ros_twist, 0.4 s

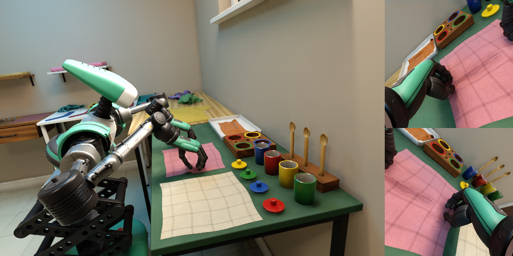R 490 -262 793, 4 1 -100, 100 -4 4, 14, tips 16 37 122, 21 63 124, 4 68 125, -12 64 122, -27 66 109. L 497 -67 794, 3 -1 -100, -100 5 -3, 17, tips 16 -34 123, 21 -64 125, 4 -67 125, -13 -64 121, -27 -66 109. Base. Camera 376 -1006 1189, 16 94 -31, 97 -20 -11

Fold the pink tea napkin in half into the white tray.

right_twist: {linear: {x: 0.001, y: 0.002, z: 0.002}, angular: {x: 0.00, y: 0.00, z: 0.00}}
right_gripper: {position: 0.023}
right_thumb: {thumb_x: 0.001, thumb_y: 0.016, thumb_z: -0.003}
right_index: {index_x: 0.001, index_y: -0.002, index_z: 0.000}
right_middle: {middle_x: -0.001, middle_y: -0.001, middle_z: 0.001}
right_ring: {ring_x: 0.000, ring_y: -0.006, ring_z: 0.000}
right_little: {little_x: 0.000, little_y: -0.009, little_z: 0.000}
left_twist: {linear: {x: -0.002, y: 0.002, z: 0.003}, angular: {x: 0.00, y: 0.00, z: 0.00}}
left_gripper: {position: 0.000}
left_thumb: {thumb_x: 0.004, thumb_y: -0.039, thumb_z: -0.012}
left_index: {index_x: 0.000, index_y: 0.023, index_z: -0.007}
left_middle: {middle_x: 0.000, middle_y: 0.013, middle_z: -0.005}
left_ring: {ring_x: 0.000, ring_y: 0.005, ring_z: 0.000}
left_little: {little_x: 0.000, little_y: 0.005, little_z: 0.001}
cmd_vel: {linear: {x: 0.000, y: 0.000}, angular: {z: 0.000}}
